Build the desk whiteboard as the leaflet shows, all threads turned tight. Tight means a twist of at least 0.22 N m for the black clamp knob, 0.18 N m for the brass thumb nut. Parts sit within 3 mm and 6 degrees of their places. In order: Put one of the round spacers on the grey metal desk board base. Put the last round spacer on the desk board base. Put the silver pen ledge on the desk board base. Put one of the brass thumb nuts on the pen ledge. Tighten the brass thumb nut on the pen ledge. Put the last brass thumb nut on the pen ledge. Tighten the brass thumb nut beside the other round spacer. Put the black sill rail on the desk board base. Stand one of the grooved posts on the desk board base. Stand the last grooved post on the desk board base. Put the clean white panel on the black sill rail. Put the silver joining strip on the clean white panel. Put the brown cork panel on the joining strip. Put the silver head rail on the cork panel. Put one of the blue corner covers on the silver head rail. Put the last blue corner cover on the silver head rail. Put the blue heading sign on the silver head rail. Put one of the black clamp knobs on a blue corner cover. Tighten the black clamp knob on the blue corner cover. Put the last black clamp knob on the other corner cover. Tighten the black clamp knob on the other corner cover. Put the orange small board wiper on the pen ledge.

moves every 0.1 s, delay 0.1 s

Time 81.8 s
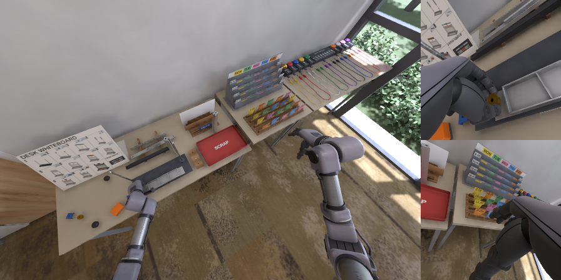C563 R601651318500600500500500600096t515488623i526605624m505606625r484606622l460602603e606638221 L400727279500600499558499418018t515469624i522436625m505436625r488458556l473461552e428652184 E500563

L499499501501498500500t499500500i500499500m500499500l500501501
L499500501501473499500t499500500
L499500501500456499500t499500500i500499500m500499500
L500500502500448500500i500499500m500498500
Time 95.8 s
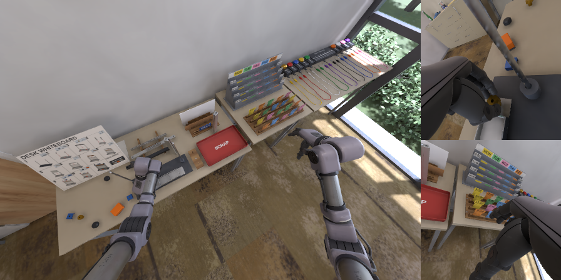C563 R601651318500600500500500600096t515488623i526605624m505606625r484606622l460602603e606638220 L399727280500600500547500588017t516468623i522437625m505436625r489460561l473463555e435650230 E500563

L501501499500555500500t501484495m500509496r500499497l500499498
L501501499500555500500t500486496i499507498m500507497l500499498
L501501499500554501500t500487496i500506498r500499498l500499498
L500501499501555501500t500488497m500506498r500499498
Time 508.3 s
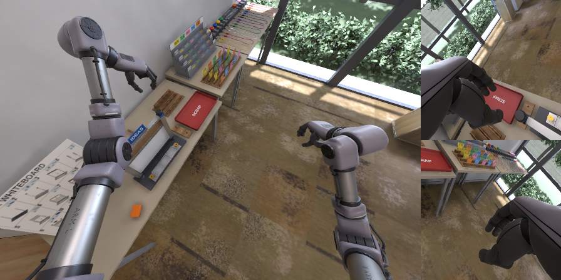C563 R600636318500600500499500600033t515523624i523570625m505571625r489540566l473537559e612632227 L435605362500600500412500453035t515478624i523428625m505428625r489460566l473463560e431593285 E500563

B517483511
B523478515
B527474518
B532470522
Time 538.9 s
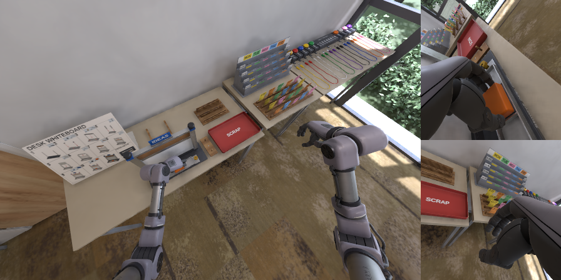C563 R601636318500600500499500600033t515523624i523570625m505571625r489540566l473537559e611632226 L452710308489597521414501449054t515487624i524418625m505418625r488457555l472460551e447655210 E500563

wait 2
Lt502485498i499508499m500508499
Lt500499500i500501500m500501500
Lt500501500i500499500m500499500
hold
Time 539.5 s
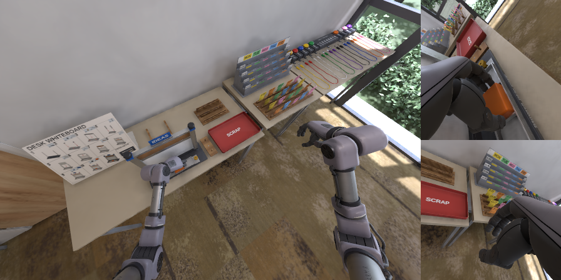C563 R601636318500600500499500600033t515523624i523570625m505571625r489540566l473537559e611632226 L452711308489597521414501449057t514489624i524417625m505417625r488457555l472460551e447655210 E500563

Lt501500500i500499500m500499500
Lt500501500i500499500m500499500
Lt500504500i500495500m500495500r500500501
Lt500509500i501492500m500492500r500502505l500501504
Lt500507500i501494500m500494500r500502507l501502505
Lt500503500i500498500m500498500r500502507l501502506
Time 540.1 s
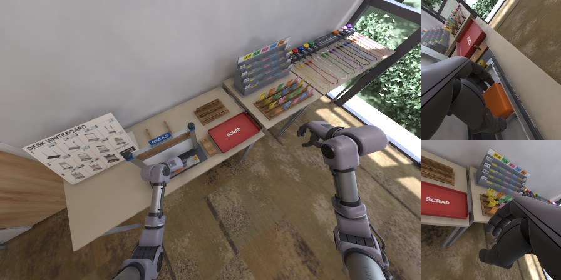C563 R601636318500600500499500600033t515523624i523570625m505571625r489540566l473537559e611632226 L452711308489597521414501449067t515494624i524412625m505411626r488458557l472461552e447655210 E500563

L500496500i500501500m500501500r500501505l500501504
L500490500r500500504l500500503
L500482500
L500473500l500500501
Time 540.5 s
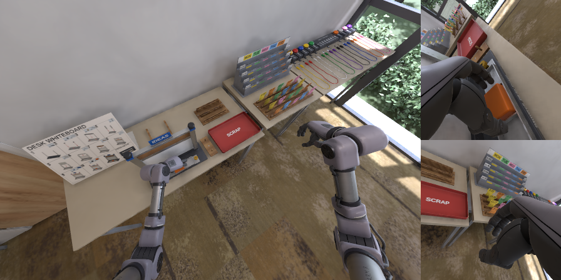C563 R601636318500600500499500600033t515523624i523570625m505571625r489540566l473537559e611632226 L452709308489597521414501449072t515497624i524410625m505410625r489460565l473462558e447655210 E500563

L500465501
L500458501
L500453501
L500454500
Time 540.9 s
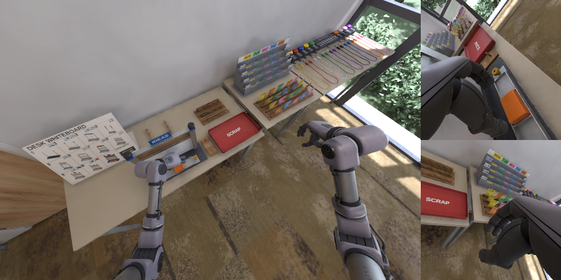C563 R601636318500600500499500600033t515523624i523570625m505571625r489540566l473537559e611632226 L452694308489597521414501449072t515497624i524410625m505410625r489460566l473462559e447655210 E500563

L500462500
L500474500
L500485500
hold
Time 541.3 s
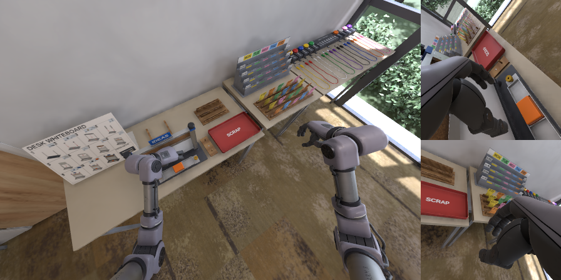C563 R601636318500600500499500600033t515523624i523570625m505571625r489540566l473537559e611632226 L452677308489597521414501449072t515497624i524410625m505410625r489460566l473462559e448655214 E500563

hold
hold
L500502493
L500504483
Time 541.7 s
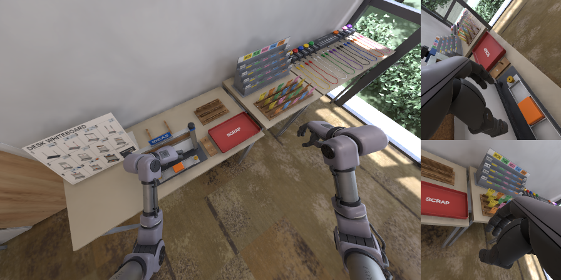C563 R601636318500600500499500600033t515523624i523570625m505571625r489540566l473537559e611632226 L452676308489597521414501449072t515497624i524410625m505410625r489460566l473462559e448655214 E500563

L499509468
L499512457
L499513451
L499512454
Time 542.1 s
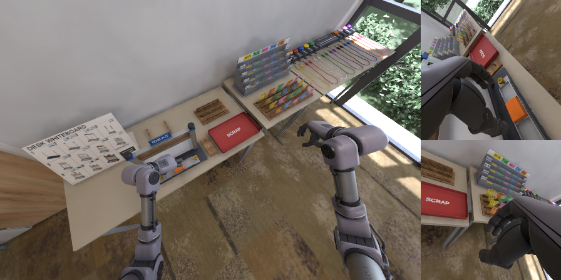C563 R601636318500600500499500600033t515523624i523570625m505571625r489540566l473537559e611632226 L451679295489597521414501449072t515497624i524410625m505410625r489460566l473462559e448656201 E500563

L499509466
L500505479
L500503490
hold
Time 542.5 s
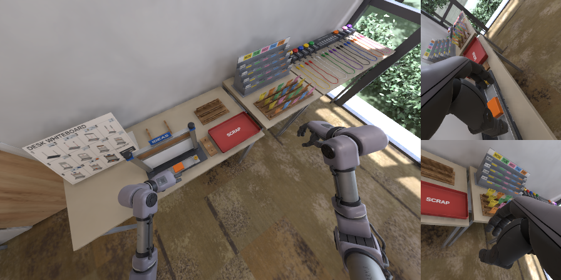C563 R601636318500600500499500600033t515523624i523570625m505571625r489540566l473537559e611632226 L451683280489597521414501449072t515497624i524410625m505410625r489460566l473462559e448654184 E500563

hold
hold
hold
hold
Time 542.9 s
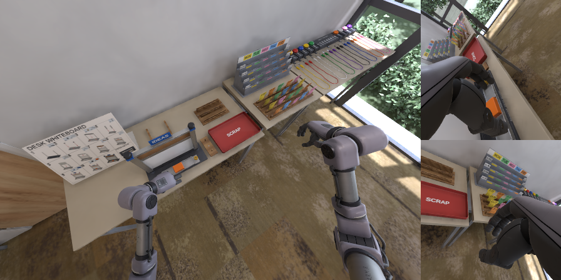C563 R601636318500600500499500600033t515523624i523570625m505571625r489540566l473537559e611632226 L451684279489597521414501449072t515497624i524410625m505410625r489460566l473462559e448653183 E500563

hold
hold
hold
hold
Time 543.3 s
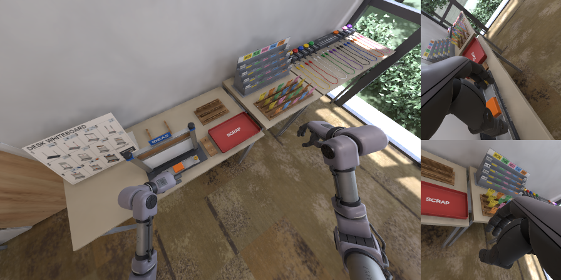C563 R601636318500600500499500600033t515523624i523570625m505571625r489540566l473537559e611632226 L451684279489597521414501449072t515497624i524410625m505410625r489460566l473462559e447653183 E500563

hold
hold
hold
hold
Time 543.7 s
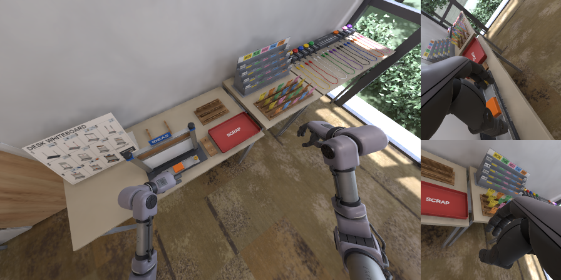C563 R601636318500600500499500600033t515523624i523570625m505571625r489540566l473537559e611632226 L451684279489597521414501449072t515497624i524410625m505410625r489460566l473462559e447653183 E500563

done
